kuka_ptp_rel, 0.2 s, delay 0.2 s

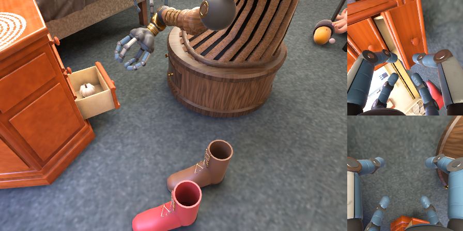R joints -4 -23 14 121 5 -99 -98, 354 -325 311, 0 0 -100, 0 100 0, 124, tips 0 -72 179, 72 0 179, 0 72 179, -72 0 179. L joints 57 20 -132 85 -41 -94 136, 507 112 263, 72 49 -50, -17 -57 -80, 54, tips 0 37 179, 37 0 179, 0 -37 179, -37 0 179. Torso joints 23. Camera 400 989 867, -9 -65 -75, -99 13 1

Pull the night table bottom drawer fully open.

END
